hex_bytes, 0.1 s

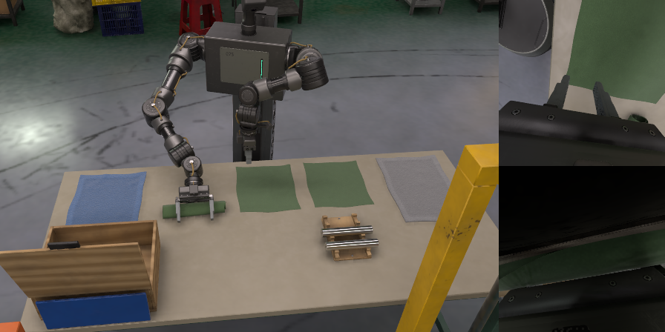R -177 1237 1227, 10 37 -93, 99 0 11, 108. L 12 1181 1516, 0 100 0, 11 0 -99, 42. Base. Camera 1259, 1 63 78, 100 -1 0

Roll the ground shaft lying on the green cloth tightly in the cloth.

8017FF80980D81080104A8008008008008008009E1800800800
